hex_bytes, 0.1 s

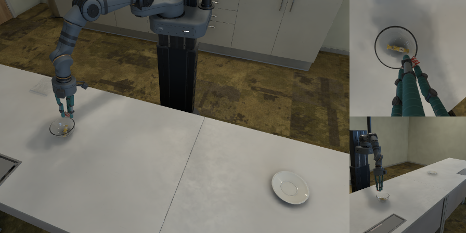R -532 879 852, -19 98 -12, -88 -11 45, 29. Base. Camera 975, 0 73 69, 100 1 0

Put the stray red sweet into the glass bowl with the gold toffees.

800800800800800800CB87F27CB811
